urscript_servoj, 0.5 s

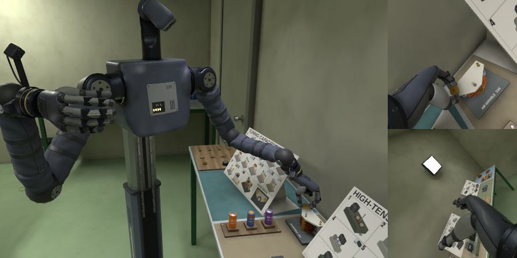R joints 13 36 44 129 91 -77 74, 423 -316 602, 32 95 -4, 95 -32 -1, 96, tips 15 -12 123, 21 106 124, 4 106 125, -13 107 122, -28 104 102. L joints 4 28 -4 93 1 -70 51, 507 420 84, -1 0 -100, -75 -66 1, 21, tips 16 -29 124, 24 -65 125, 6 -65 124, -10 -41 57, -21 -41 52. Torso joints 929. Base. Camera 939 -496 711, -75 58 -32, 62 79 0
servoj([0.2235, 0.6289, 0.7750, 2.2585, 1.5879, -1.3482, 1.2981]) # right
rq_move(0) # right
set_thumb([0.015, -0.012, 0.123]) # right
set_index([0.021, 0.106, 0.124]) # right
set_middle([0.004, 0.106, 0.125]) # right
set_ring([-0.013, 0.107, 0.122]) # right
set_little([-0.028, 0.104, 0.102]) # right
servoj([0.0700, 0.4972, -0.0739, 1.6226, 0.0187, -1.2228, 0.8820]) # left
rq_move(200) # left
set_thumb([0.016, -0.029, 0.124]) # left
set_index([0.024, -0.065, 0.125]) # left
set_middle([0.006, -0.065, 0.124]) # left
set_ring([-0.010, -0.041, 0.057]) # left
set_little([-0.021, -0.041, 0.052]) # left
set_torso([0.929])
set_base([0.000, 0.000, 0.0000])

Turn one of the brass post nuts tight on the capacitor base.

servoj([0.2250, 0.6305, 0.7715, 2.2595, 1.5848, -1.3468, 1.3013]) # right
servoj([0.1849, 0.3266, -0.0394, 1.5292, -0.2769, -1.4837, 1.2263]) # left
rq_move(185) # left
set_thumb([0.016, -0.025, 0.125]) # left
set_index([0.023, -0.067, 0.125]) # left
set_middle([0.006, -0.068, 0.124]) # left
set_ring([-0.010, -0.040, 0.058]) # left
set_little([-0.021, -0.040, 0.053]) # left
set_base([0.000, 0.000, -0.0005])
